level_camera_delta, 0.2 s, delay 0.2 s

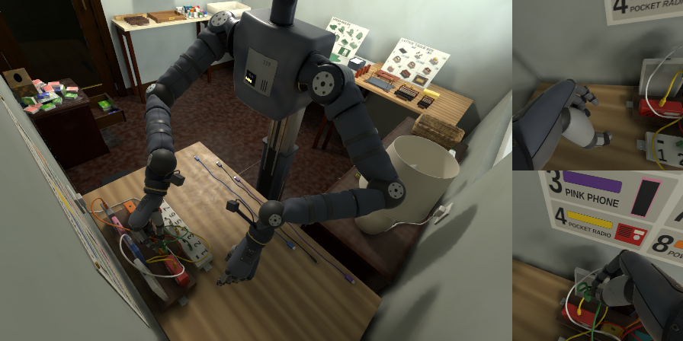R -192 641 309, 33 86 -38, -68 -5 -73, 0, tips 15 40 125, 16 56 126, 7 44 67, -10 42 60, -22 40 54. L -8 693 269, -38 92 10, 25 0 97, 34, tips 15 -14 125, 15 -82 126, 6 -44 74, -10 -40 66, -21 -39 59. Base. Camera 856, 9 72 69, 99 -12 0

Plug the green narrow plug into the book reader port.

R511491521491492501501t501507498i501494498m500500499r500500499l501500499 L467457512504527512487t500491498i500514499m500500499r500500500l501500500 B500500500
